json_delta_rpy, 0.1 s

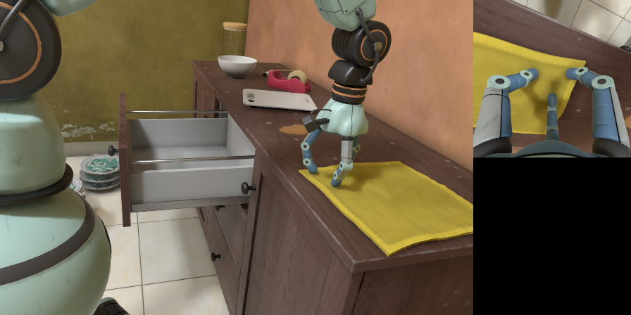R 441 -202 795, 1 1 -100, 67 74 1, 52, tips 0 -34 147, 29 17 147, -30 17 147. Camera -176 -478 1115, 69 59 -43, 68 -73 9

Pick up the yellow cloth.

{"arm": {"position": {"x": -0.1, "y": -0.5, "z": -2.3}}}
